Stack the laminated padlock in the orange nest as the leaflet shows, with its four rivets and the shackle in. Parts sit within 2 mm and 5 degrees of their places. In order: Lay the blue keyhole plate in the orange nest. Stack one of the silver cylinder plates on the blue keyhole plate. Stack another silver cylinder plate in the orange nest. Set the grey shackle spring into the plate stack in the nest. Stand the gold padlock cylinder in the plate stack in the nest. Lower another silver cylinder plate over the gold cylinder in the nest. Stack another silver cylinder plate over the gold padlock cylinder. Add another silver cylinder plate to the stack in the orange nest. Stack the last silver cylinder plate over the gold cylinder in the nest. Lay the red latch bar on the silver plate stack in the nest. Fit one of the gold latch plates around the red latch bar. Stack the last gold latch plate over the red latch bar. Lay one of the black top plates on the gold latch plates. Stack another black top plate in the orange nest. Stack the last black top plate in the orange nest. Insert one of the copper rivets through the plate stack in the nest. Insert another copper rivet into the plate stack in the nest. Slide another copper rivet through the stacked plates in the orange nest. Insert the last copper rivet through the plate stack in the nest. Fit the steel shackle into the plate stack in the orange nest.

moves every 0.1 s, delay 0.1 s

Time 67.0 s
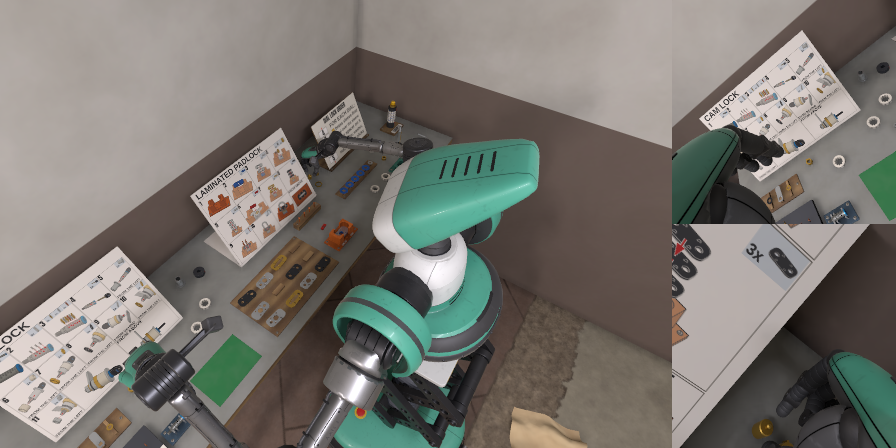C550 R472771543498600501419497558013t515527625i515566626m506544574r491540566l479539559e562704485 L420686311501600499582499442096t515512623i521394624m504394625r487393622l472396602e477706270

R499510500
R500507500
hold
R500501500
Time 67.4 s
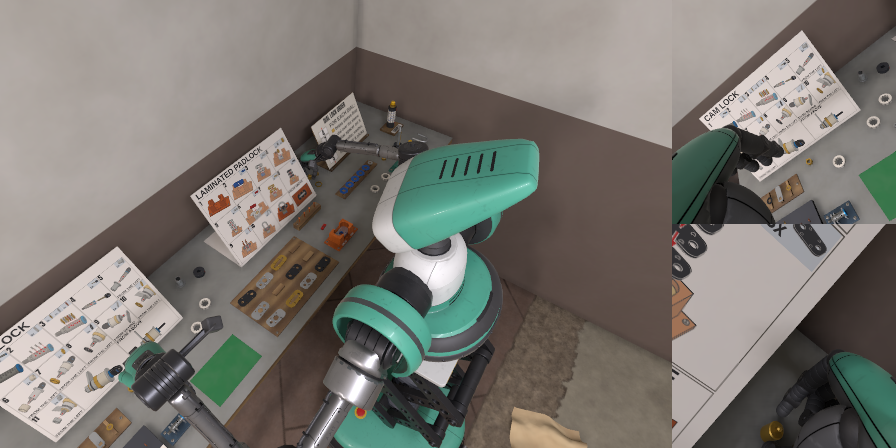C550 R471775543498600502419497558013t515527625i515566626m506544574r491540566l479539559e560705484 L420686311501600500582499442096t515512623i521394624m504394625r487393622l472396602e477706270

hold
Rt500507500i500494500
hold
Rt500507500i500494500
Rt500506500i501494500
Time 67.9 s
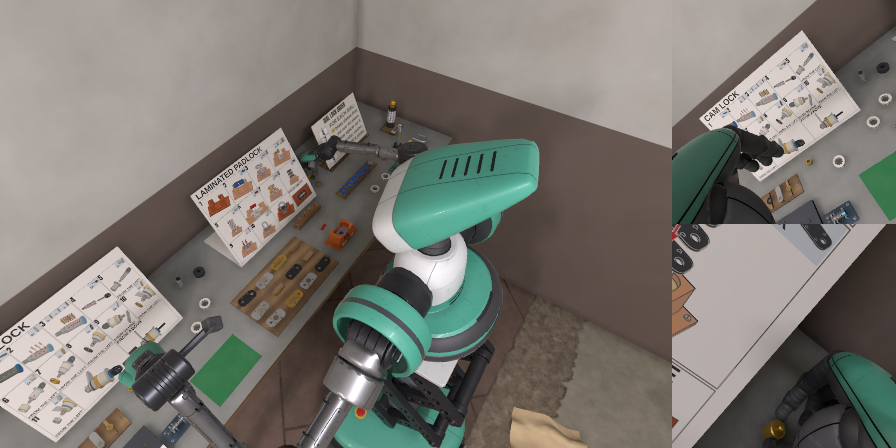C550 R471776543498600502419497558006t515532625i515562626m506544574r491540566l479539559e560705484 L420686311501600500582499442096t515512623i521394624m504394625r487393622l472396602e477706270

Rt501504499i501495499r500500499
Rt501507497i501493497m500500497r500500497l500501498
Rl500500497
Rt500510498i501491498m500500497r500500497
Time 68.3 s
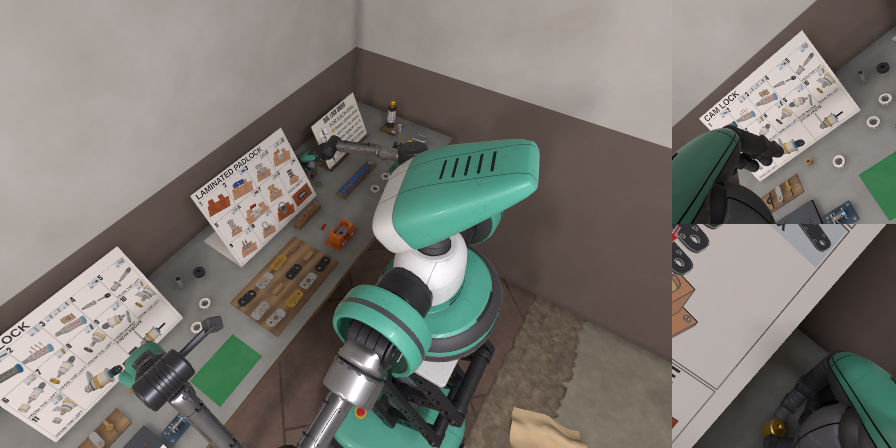C550 R471775543498600502419497558004t515533625i516560626m506544573r491540564l479539558e560705484 L420686311501600500582499442096t515512623i521394624m504394625r487393622l472396602e477706270

Rm500500497r500500497l500500498
Rm500500497l501501498
hold
R500496500t502509497m500500497r499501498l500501498
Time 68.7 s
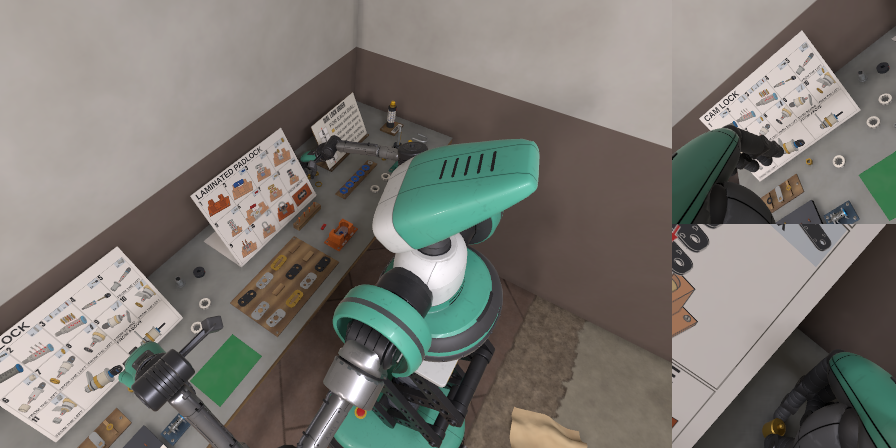C550 R471775543497600502419497558003t514534625i515560626m507544569r491540561l479540555e560705484 L420686311501600500582499442096t515512623i521394624m504394625r487393622l472396602e477706270

R500489500
R501478499
R502470499e512484508
R506464495
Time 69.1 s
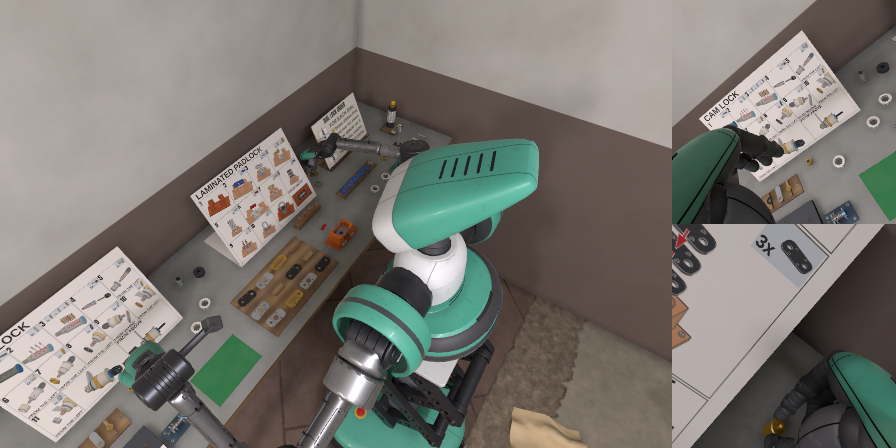C550 R471769543497600502419497558003t515534625i515560626m507544567r490541560l478540554e564701486 L420686311501600499582499442096t515512623i521394624m504394625r487393622l472396602e477706270

R514461488500500500500
R524466480
R533478474
R537489468
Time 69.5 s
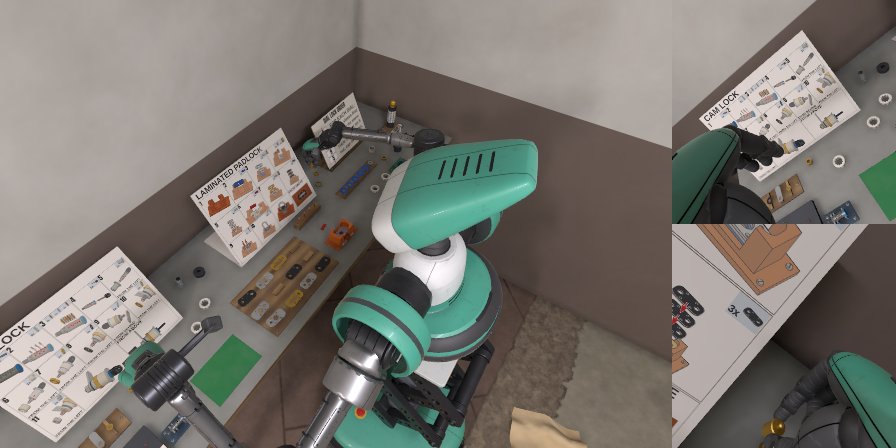C550 R478755537497600502419496558003t515534625i515560626m507544567r490541560l478540554e580695490 L420686311501600500582499442096t515512623i521394624m504394625r487393622l472396602e477706270

R537496464
R532500460
R524501455499499500500
R515501451
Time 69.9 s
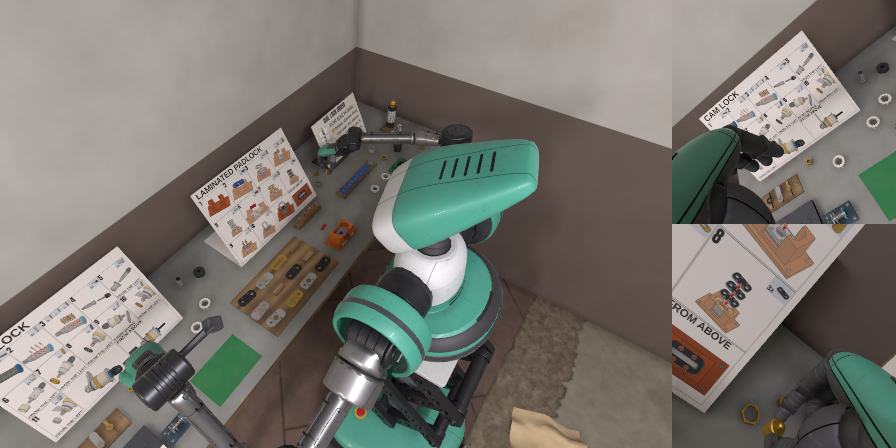C550 R492753521497600503419496558003t515534625i515560626m507544567r490541560l478540554e598692488 L420686311501600500582499442096t515512623i521394624m504394625r487393622l472396602e477706270

R506500449
R499500452e501497500
R495500457500500500500
R494500464
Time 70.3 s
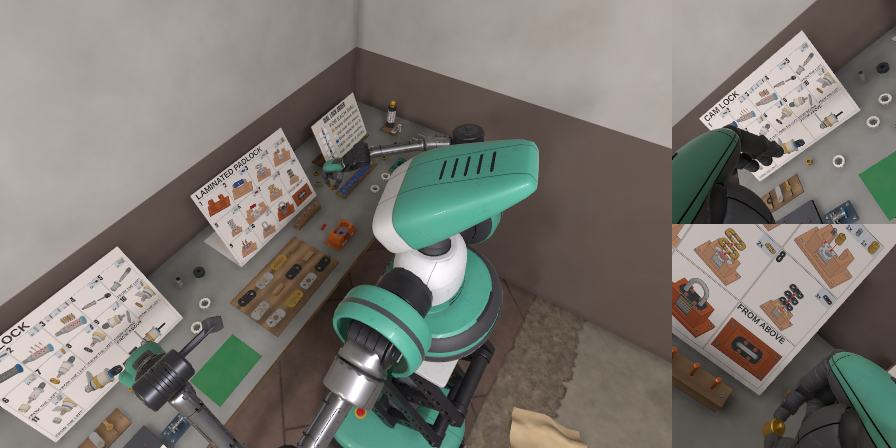C550 R495753501497600502418496558003t515534625i515560626m507544567r490541560l478540554e600691488 L420686311501600500582499442096t515512623i521394624m504394625r487393622l472396602e477706270

R496501471
R498500482
R499500492
hold
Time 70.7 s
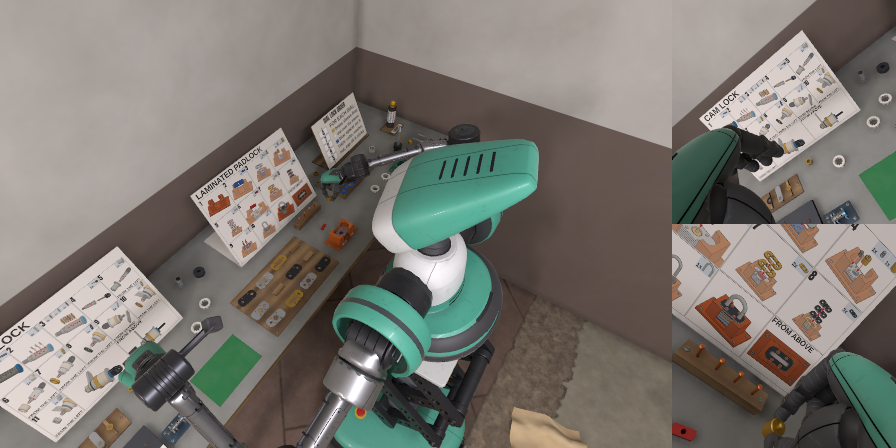C550 R493754490497600502418496558003t515534625i515560626m507544567r490541560l478540554e598692488 L420686311501600500582499442096t515512623i521394624m504394625r487393622l472396602e477706270

hold
hold
R500499500 B494504500
B483510500
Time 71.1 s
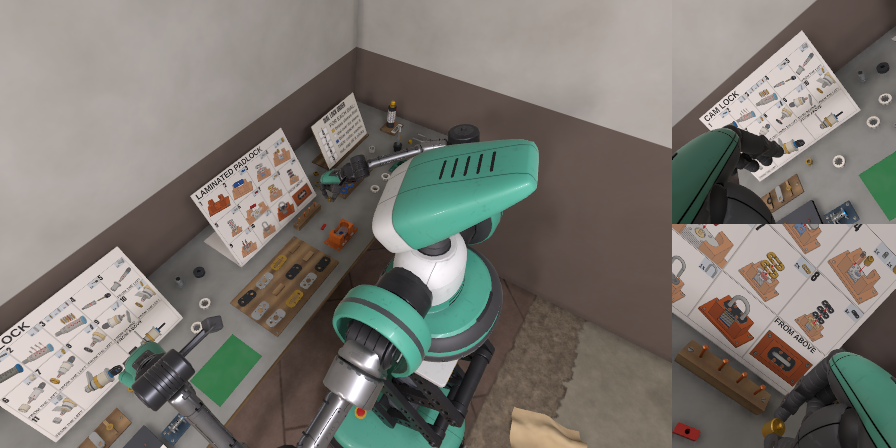C550 R493754490497600502418497557003t515534625i515560626m507544567r490541560l478540554e598692487 L420686311501600499582499442096t515512623i521394624m504394625r487393622l472396602e477706269

B472517499
B465522499
B462523500
B465521500
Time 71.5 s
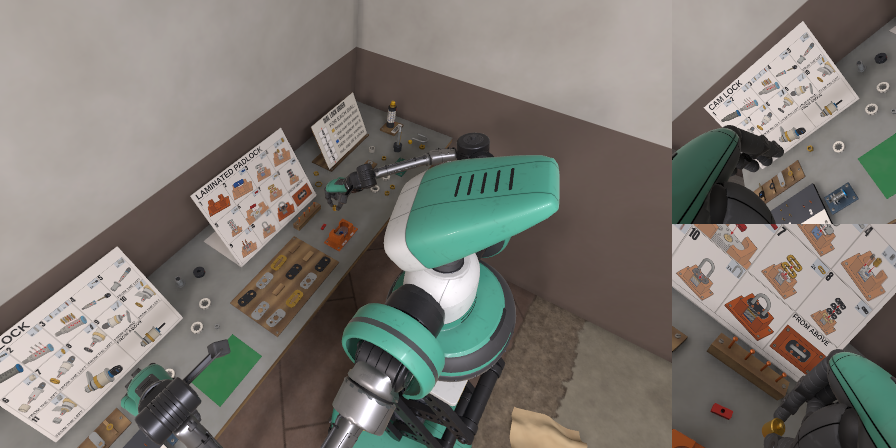C550 R500753474497600502418496558003t515534625i515560626m507544567r490541560l478540554e605692473 L426686295501600500581499442096t515512623i521394624m504394625r487393622l472396602e483706255

B473516500
B484510499
hold
hold
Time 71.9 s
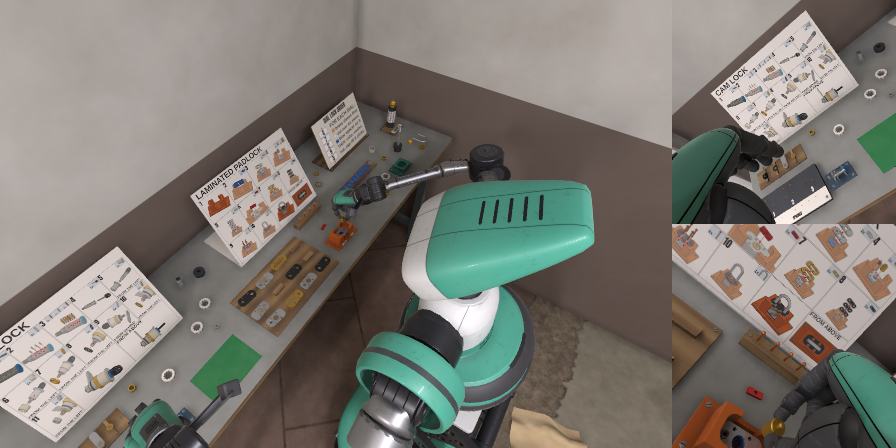C550 R504753466497600503418496558003t515534625i515560626m507544567r490541560l478540554e609692464 L430686286501600500581500442096t515512623i521394624m504394625r487393622l472396602e487706246

hold
hold
hold
hold
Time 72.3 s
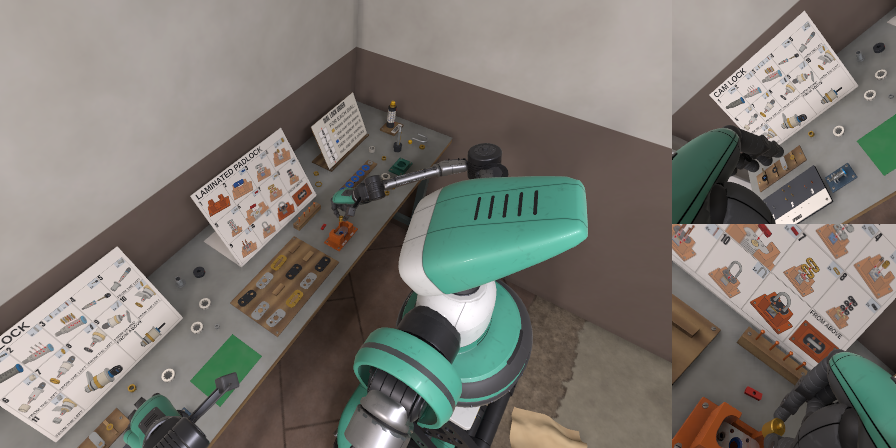C550 R503754467497600502418497558003t515534625i515560626m507544567r490541560l478540554e609692465 L430686288501600499581499442096t515512623i521394624m504394625r487393622l472396602e487706247

hold
hold
R499508501
R499516500
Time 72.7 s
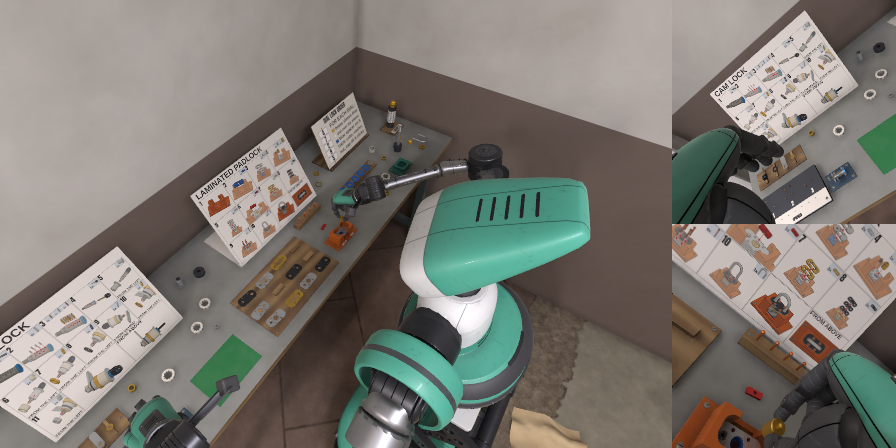C550 R503755467497600502418497558003t515534625i515560626m507544567r490541560l478540554e609693464 L430686288501600499581499442096t515512623i521394624m504394625r487393622l472396602e487706247

R500523499
R500526499
R500523499
R500517500
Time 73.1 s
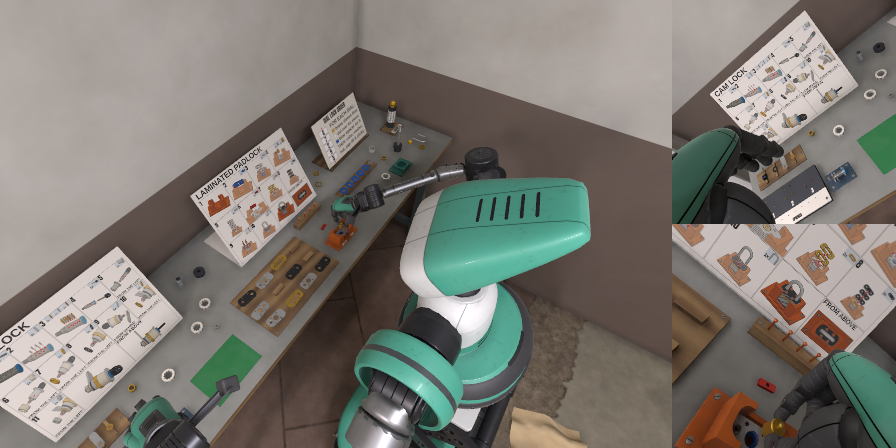C550 R503765466497600502418497558003t515534625i515560626m507544567r490541560l478540554e607696464 L430686287501600500581499442096t515512623i521394624m504394625r487393622l472396602e487706247

R500509500
hold
hold
R501502500
R501505499499500500500
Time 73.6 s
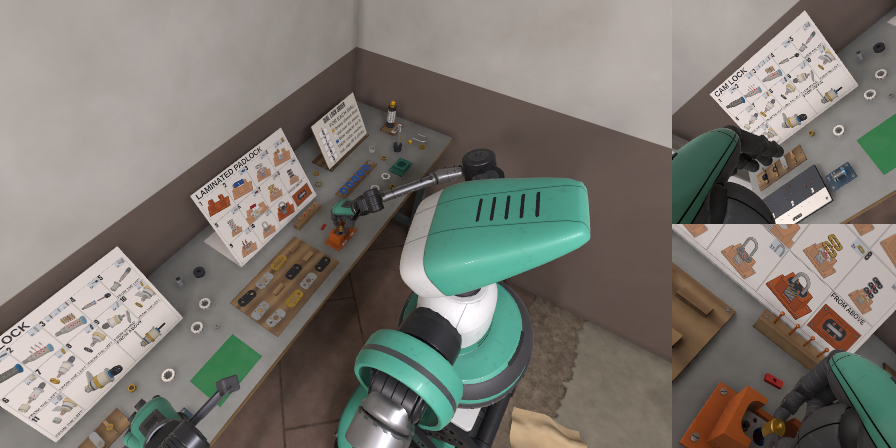C550 R503767466497600502418496558003t515534625i515560626m507544567r490541560l478540554e606697464 L430686287501600500581499442096t515512623i521394624m504394625r487393622l472396602e487706247

R502506499
R501505499
R501504500
R500503500
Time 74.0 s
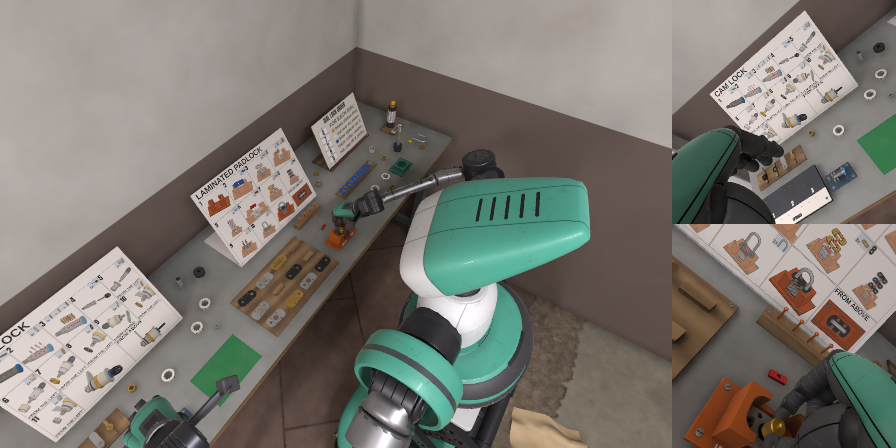C550 R503769466497600501418497558003t515534625i515560626m507544567r490541560l478540554e606697464 L430686287501600500581499442096t515512623i521394624m504394625r487393622l472396602e487706247

R500502500
R500502499
R500503500
R500503500
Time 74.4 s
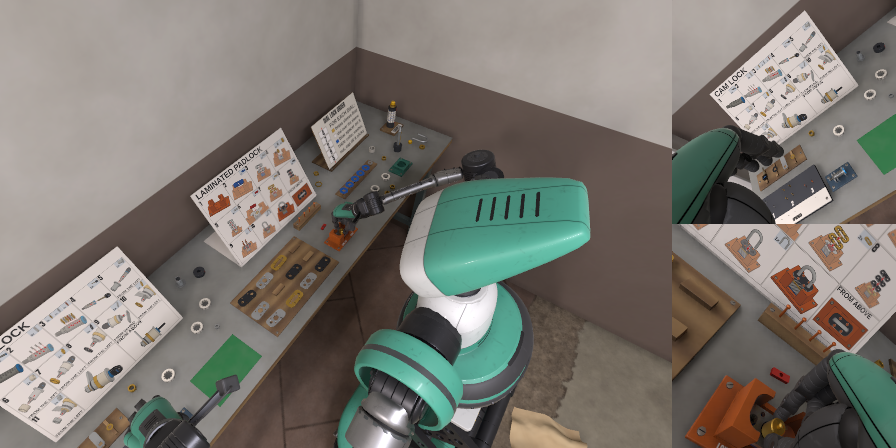C550 R503771466497600501418497558003t515534625i515560626m507544567r490541560l478540554e606698464 L430686287501600500581499442096t515512623i521394624m504394625r487393622l472396602e487706247

hold
hold
hold
Rt501504499i501495499
Rt500499500i500499500
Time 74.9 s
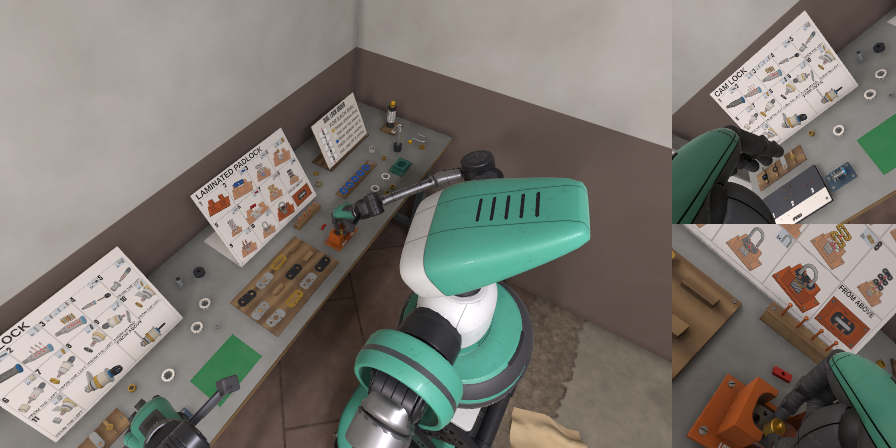C550 R503771466497600501418497558003t515534625i515560626m507544567r490541560l478540554e606698464 L430686287501600500581499442096t515512623i521394624m504394625r487393622l472396602e487706247

Ri500501500
Rt500499500i500502500
Rt500498500i500502500
Rt500497500i499503500
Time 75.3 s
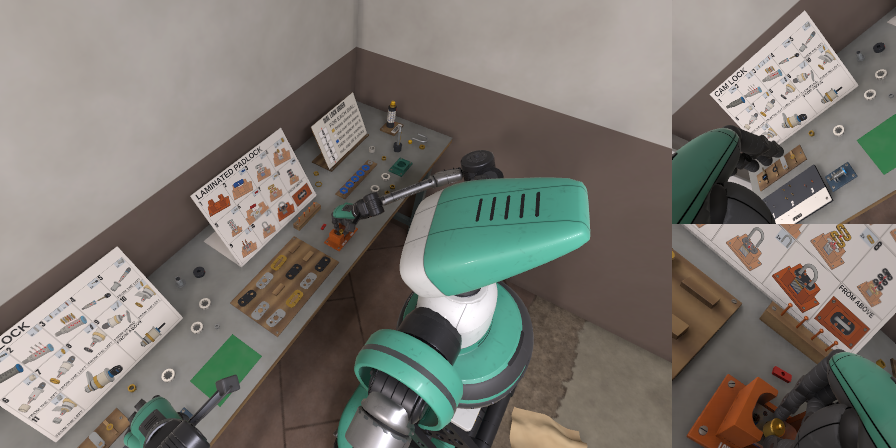C550 R503771466497600501418497558006t515532625i515562627m507544567r490541560l478540554e606698464 L430686287501600500581499442096t515512623i521394624m504394625r487393622l472396602e487706247

Rt500494499i499505499m500500502r500500502l500500502
Rt500496500r500499503l500500503
Rt500498500i500502499m500500502r500498503
Rm500500502r500499503
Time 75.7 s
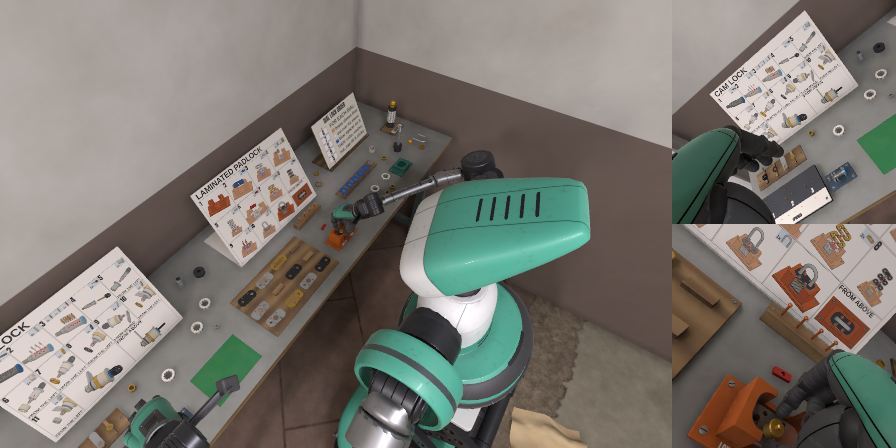C550 R503771466497600501418497558013t515527625i515567626m507544568r490540562l478540556e606698464 L430686287501600500581499442096t515512623i521394624m504394625r487393622l472396602e487706247

R500497500m500500502l500500502
R500492500m500500502r500500502
R500487500m499500502
R500482500i500499500m499500502r500501502l501499501
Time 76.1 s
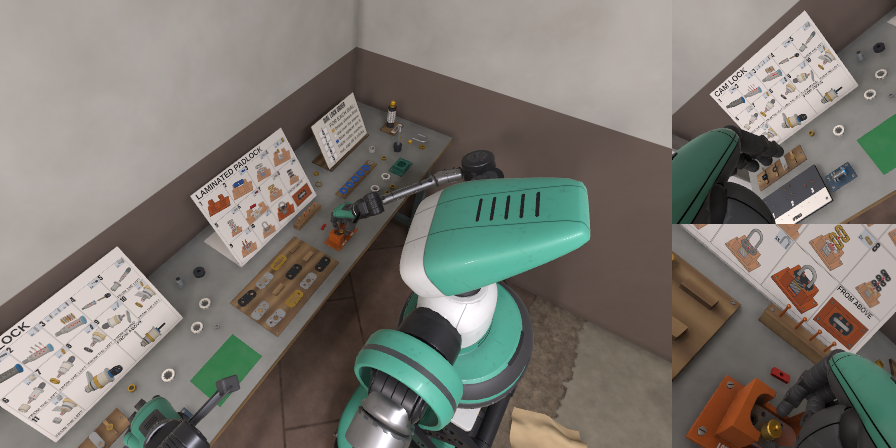C550 R504769466497600501419497558013t515527625i515567625m507544570r490539565l478540558e607697464 L430686287501600500581499442096t515512623i521394624m504394625r487393622l472396602e487706247

R500480500m500500502
R500481500m500500502
R500487500m500500502l500499501
Rm500500502
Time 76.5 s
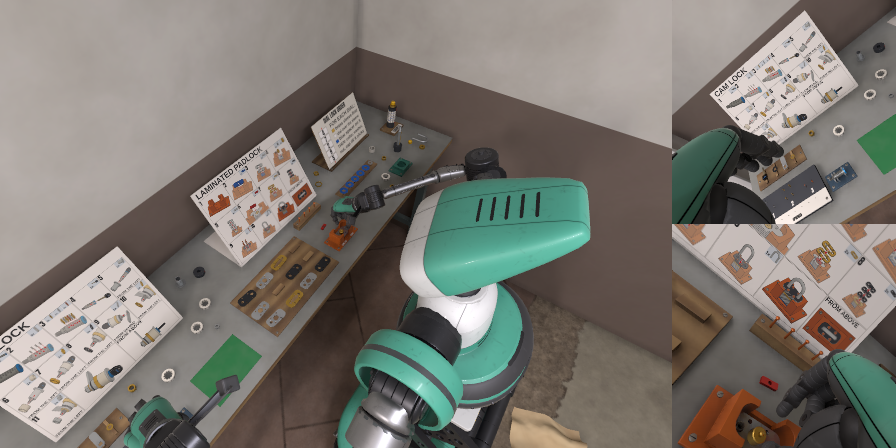C550 R503762466497600501418497558013t515527625i515566626m506544573r490540566l479539559e608695464 L430686287501600500581499442096t515512623i521394624m504394625r487393622l472396602e487706247

hold
hold
Rt500499500i500502500m500500501
Rt500491501i500512502m499501509
Rt500477502i502524502m498514535
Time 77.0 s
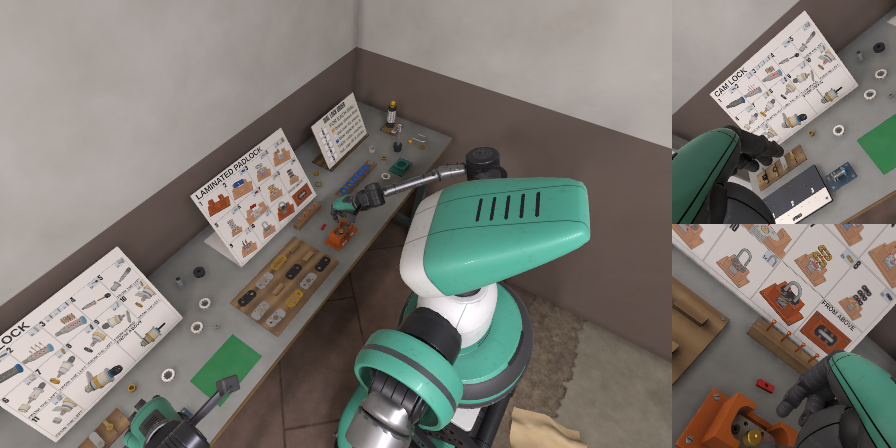C550 R503761466497600501418497558014t515527625i515567626m506543575r490540566l478539560e608695464 L430686287501600500581499442096t515512623i521394624m504394625r487393622l472396602e487706247

Rt500467500i505531500m497543548
Rt501470497i508528497m499557539
R500499500m502543516
Rt500491498m503524501
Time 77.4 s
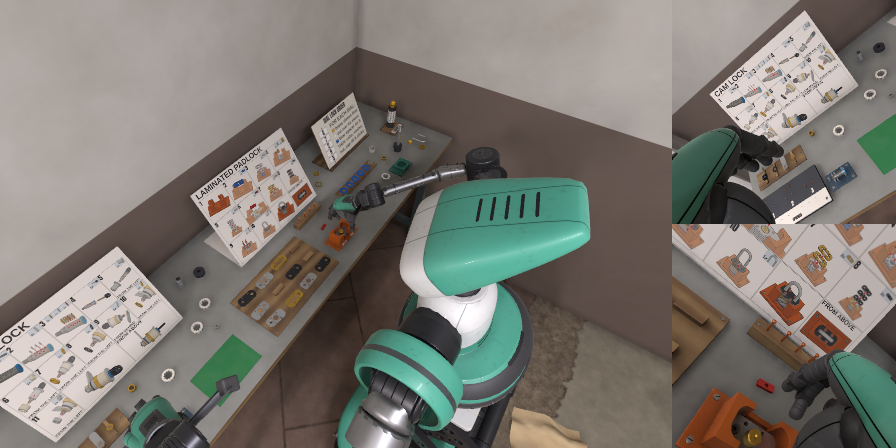C550 R503761466497600501418497558088t515493625i521602626m504589626r490540566l478539560e608695464 L430686287501600500581499442096t515512623i521394624m504394625r487393622l472396602e487706247

Rm502511499
hold
R498500496t500506501i501495500m500491500
R494501488t500511501i501489500m500488500
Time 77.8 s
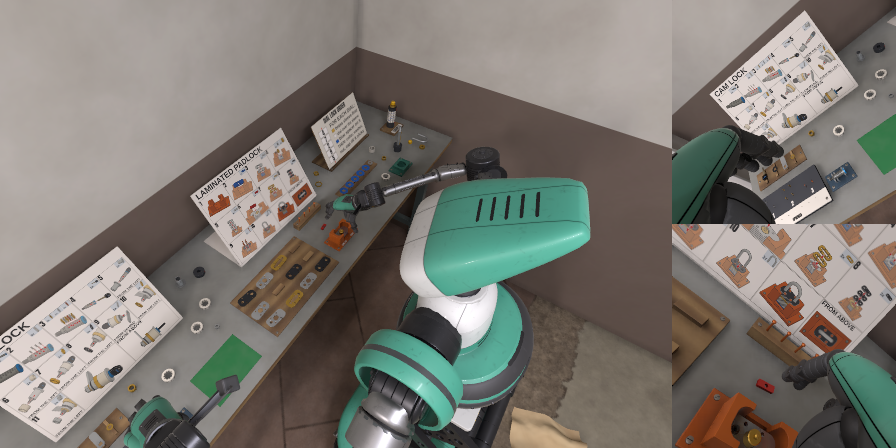C550 R503761466497600501418497558096t515488623i523604625m506605625r490540566l478539560e608695464 L430686287501600500581499442096t515512623i521394624m504394625r487393622l472396602e487706247

R488501479t500515501i500490500m500488500e484504502
R483502470t500513500m500489500e477506503
R478502462t500512500i500493499m500488500
R475503456t500513500i500489500m500488500
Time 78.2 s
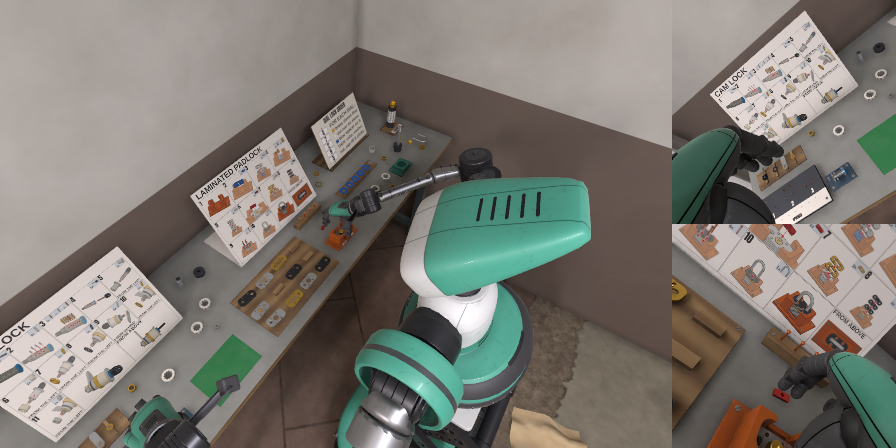C550 R498762456497600501418497558071t515504624i523592625m506589625r490540566l478539560e598698465 L430686287501600499581499442096t515512623i521394624m504394625r487393622l472396602e487706247

R473503452t500513500i500488500m500488500
R473504451i500488500m500495500e455515493
R473504451501499501500t500502500i500495500m500495500e454514490
R473503452t500502500i500495500e454514487
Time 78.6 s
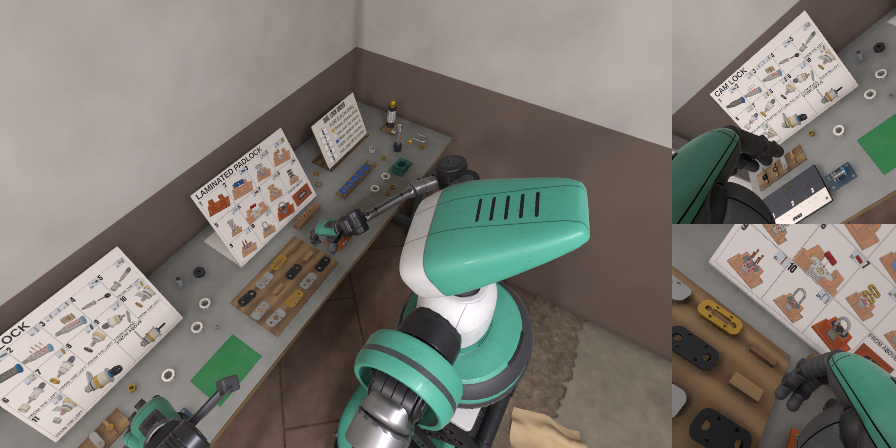C550 R486763436498600501418497558044t515518624i524577625m506577625r490540566l478539560e580705463 L430686287501600499581499442096t515512623i521394624m504394625r487393622l472396602e487706247

R476505456i500499500m500497500r500500499l501500499e458515484
R479507463t500501500i500498500m500499500r500500499l501500500e465512484
R485511474t500503500i500498500m500498500
R492514485t500501500i500499500m500501500r500500501
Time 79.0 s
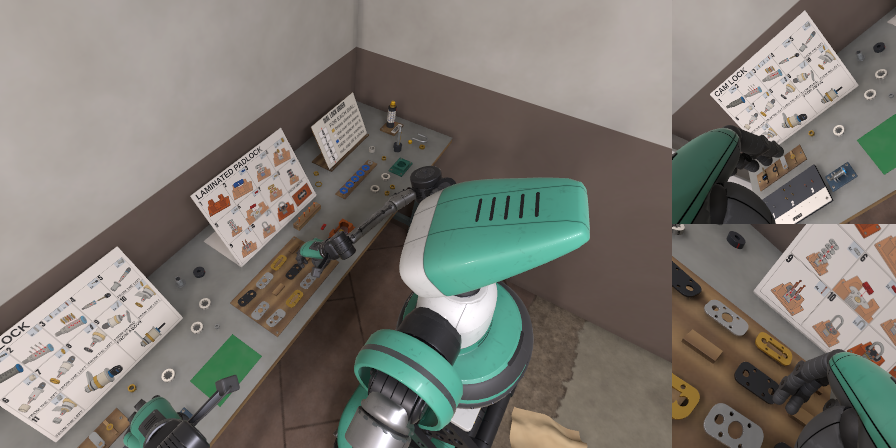C550 R476766419497600502418496557041t515519624i524575625m506574625r490540566l479539559e565710457 L430686287501600499581499442096t515512623i521394624m504394625r487393622l472396602e487706247

R497511494m500501500
R500505499t500499500m500501500
R501501500
hold
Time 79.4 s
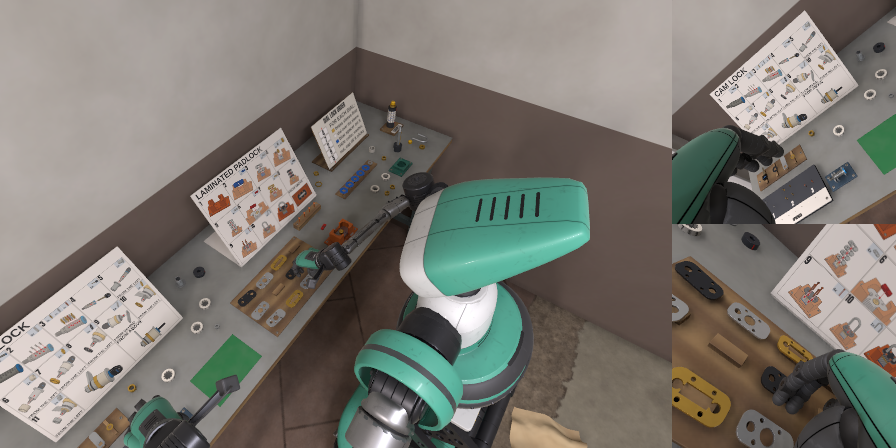C550 R475770417497600502418496557040t515520624i524574625m506575625r490540567l479539560e564712455 L430686288501600499581499442096t515512623i521394624m504394625r487393622l472396602e487706247

R500500500
R500502500
R500505501
R501508501
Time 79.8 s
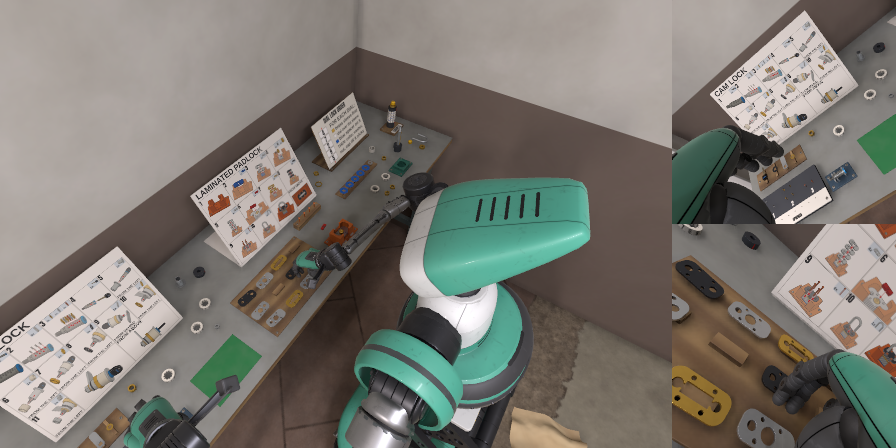C550 R475771417497600502418496557040t515519624i524574625m506575625r490540567l479539560e564712455 L430686287501600500581499442096t515512623i521394624m504394625r487393622l472396602e487706247

R501511501500501500500
R501511500
R500508500
R500505500
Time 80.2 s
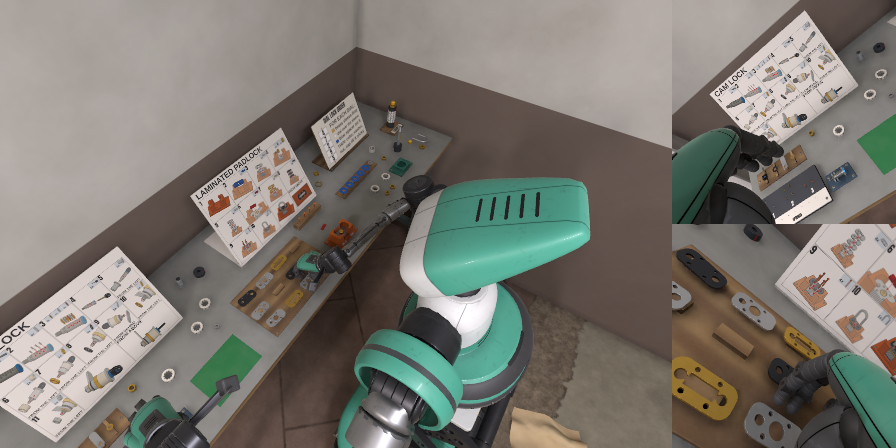C550 R475775417497600502418496558040t515519624i524574625m506575625r490540567l479539560e564714454 L430686287501600500581499442096t515512623i521394624m504394625r487393622l472396602e487706247

hold
hold
Rt500505500i500495500m500495500
hold
Rt500505500i500495500m500495500
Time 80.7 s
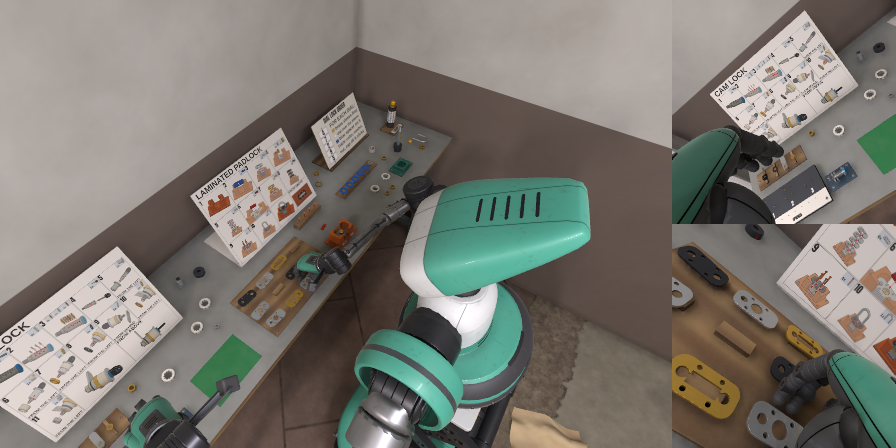C550 R475775417497600502418497558037t515521624i524572626m506572625r490540567l479539560e564714454 L430686287501600500581499442096t515512623i521394624m504394625r487393622l472396602e487706247

Rt500505500i500495500m500495500
Ri500495500m500495500
Rt500499500i500499500m500498500
Rt500505499i500498499m500499499r500500499l500500499
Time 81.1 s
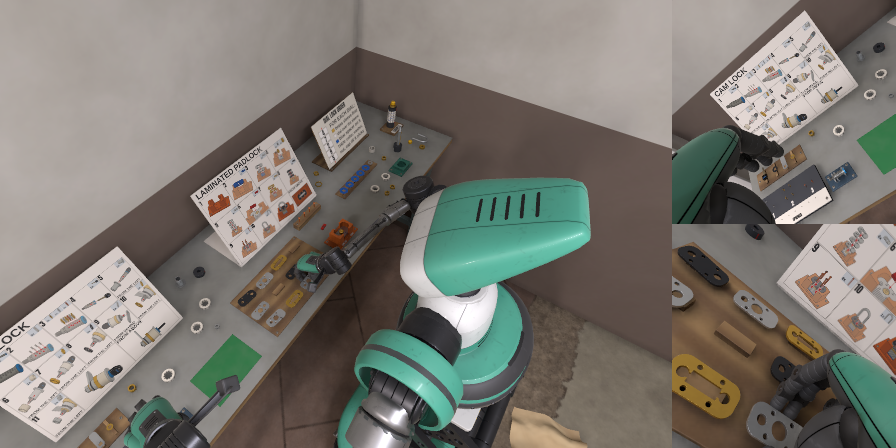C550 R475775417497600502418497558029t515523625i524567626m506567626r490540567l479539560e564714454 L430686287501600500581499442096t515512623i521394624m504394625r487393622l472396602e487706247

Rt501511497i499496498m500497498r500500497l500500498
Rt501516496i499494498m500495497l501500497
Rt501514497m500494498r500500497
R500496501i499493498r500500497l501501497
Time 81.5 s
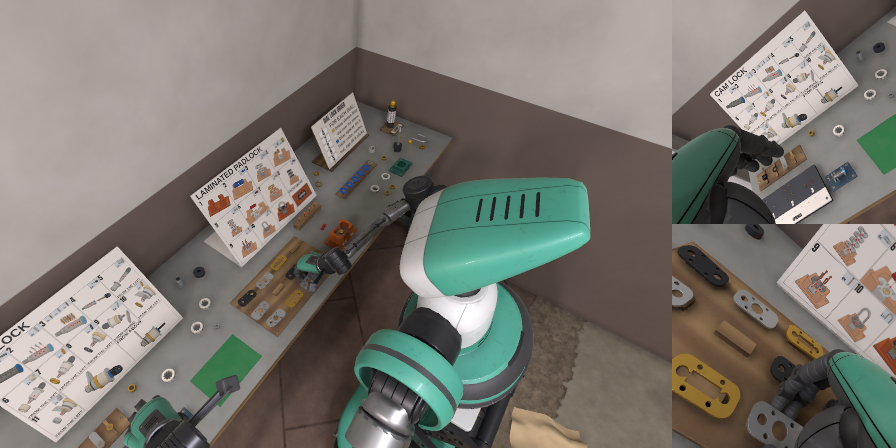C550 R475775417497600502418497558028t515525624i523567625m507568625r490540564l479539557e564715454 L430686287501600500581499442096t515512623i521394624m504394625r487393622l472396602e487706247

R500488501r500500497
R502478504r500500497l500500498
R506471509i500493499r500500497l500500498e507484510
R511471520e517481515
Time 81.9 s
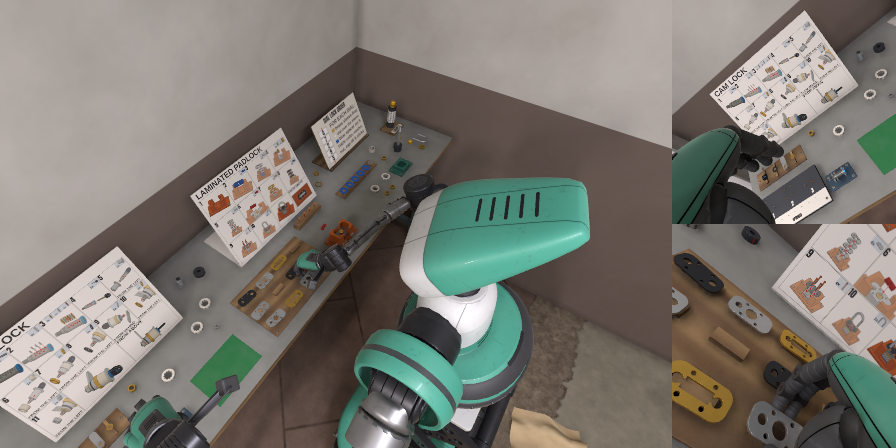C550 R476770418497600502418496558028t515525624i523567625m507567625r490540561l479539555e566711457 L430686287501600500581499442096t515512623i521394624m504394625r487393622l472396602e487706247

R518479533r500501497l500501498e530482517
R524488543e540485517
R526494547e545486515
R526498548r500501499l500501499e545486511
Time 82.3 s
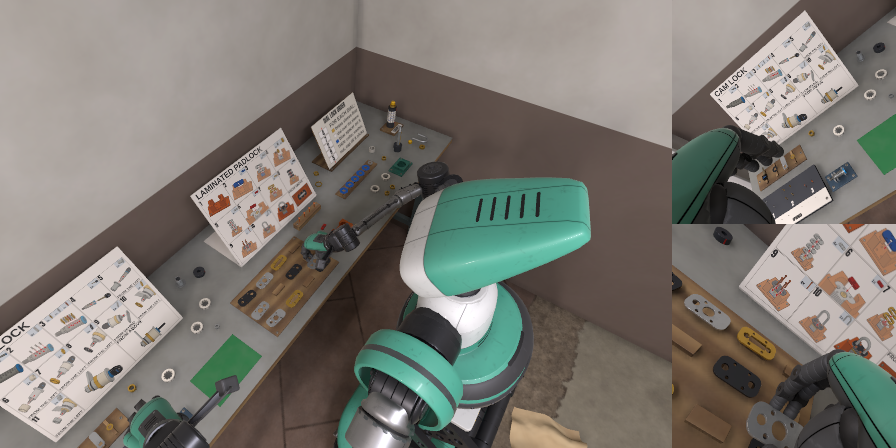C550 R484762432497600502418496558028t515525624i524567625m507567625r490541558l479540552e581704463 L430686287501600500581499442096t515512623i521394624m504394625r487393622l472396602e487706247

R526499547e544485507
R526499547e542485504
R526500545r499501499l500501499e539486502
R523501542
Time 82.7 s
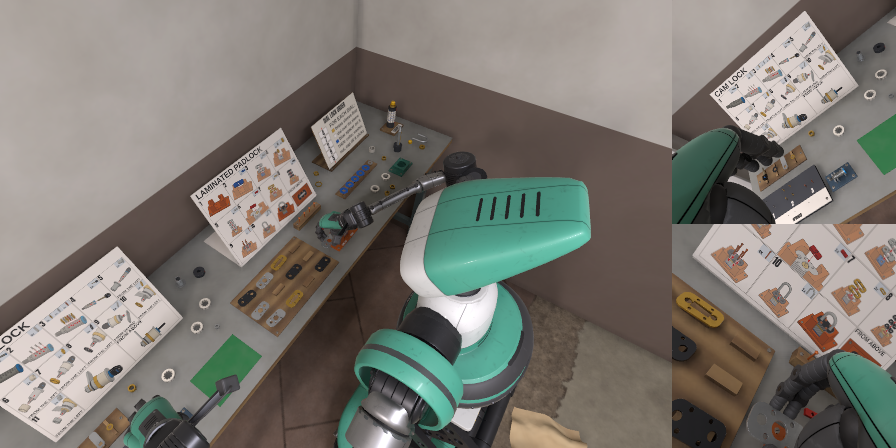C550 R495761452497600502418496558028t515525624i524567625m507567625r490542557l478541552e599698465 L430686287501600500581499442096t515512623i521394624m504394625r487393622l472396602e487706247

R520505535
R514509525
R508512513
R503510505
